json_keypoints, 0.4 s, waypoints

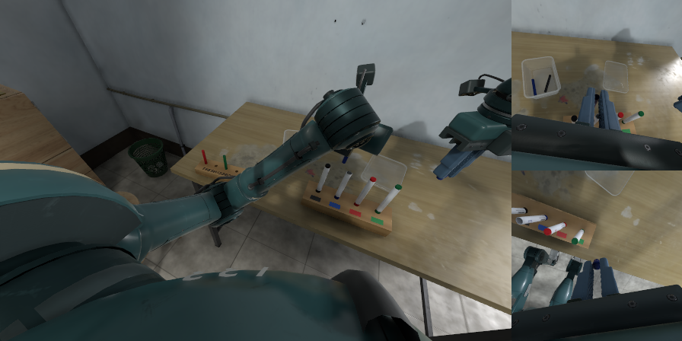R 513 -189 222, -1 0 -100, 56 -83 0, 12. L 514 -7 247, 80 -18 -57, -22 -97 -1, 8. Base. Camera 101 36 496, 62 31 -72, 45 -89 0
{"right": {"points": [513.6, -189.0, 342.4, 503.7, -176.1, 222.5, 521.6, -202.6, 222.4]}, "left": {"points": [418.2, 14.7, 315.6, 511.1, -20.2, 246.7, 517.4, 7.1, 247.0]}, "base": [0.0, 0.0, 0.000]}

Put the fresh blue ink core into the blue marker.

{"right": {"points": [513.5, -189.1, 342.2, 507.0, -181.1, 222.3, 518.2, -197.7, 222.2]}, "left": {"points": [416.2, -2.9, 297.3, 509.4, -36.8, 229.1, 514.4, -17.5, 229.2]}, "base": [0.0, -0.1, 0.000]}
